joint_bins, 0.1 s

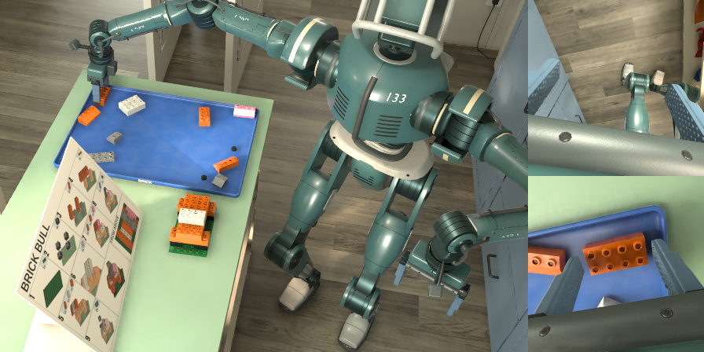R joints 68 91 -93 46 -74 66 16, 247 -786 41, 3 -10 -99, -89 -45 2, 71. L joints 108 64 -97 103 100 -97 39, 441 329 220, 0 0 -100, 0 -100 0, 110. Torso joints 365. Base. Camera 1268 391 1335, -59 -34 -74, -56 82 8

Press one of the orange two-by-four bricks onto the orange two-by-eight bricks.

126 126 126 126 131 126 127 166 128 128 128 128 128 128 128 255 128 128 128 128
